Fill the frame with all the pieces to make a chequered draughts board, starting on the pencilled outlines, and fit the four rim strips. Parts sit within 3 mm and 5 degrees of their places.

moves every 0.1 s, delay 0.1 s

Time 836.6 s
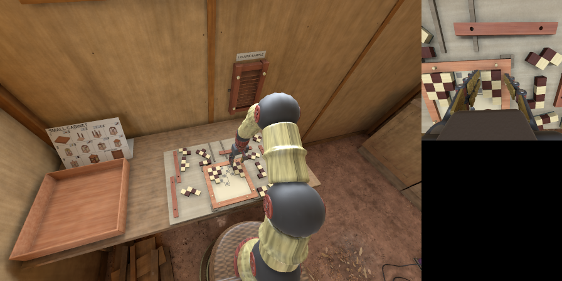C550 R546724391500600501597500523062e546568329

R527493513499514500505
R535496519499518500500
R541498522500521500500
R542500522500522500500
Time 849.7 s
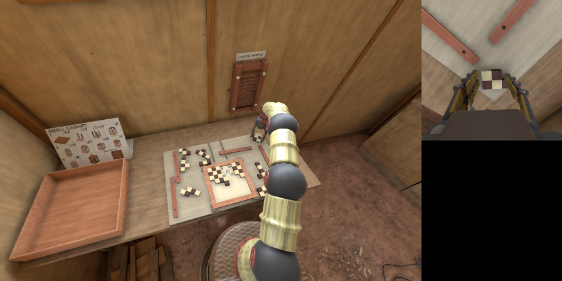C551 R590729446500600500415500552067e569609355

R499504498
R499501499500500499479
hold
R499499499
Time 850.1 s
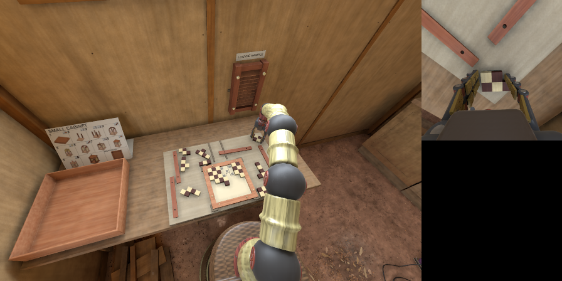C551 R590731446501600500415501552067e569611355

hold
R500498498
hold
hold
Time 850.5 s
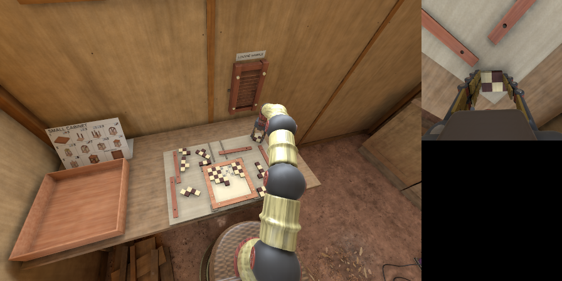C551 R591731446501600500415501552055e569611355

hold
hold
R499495499
R499492499
R499484498
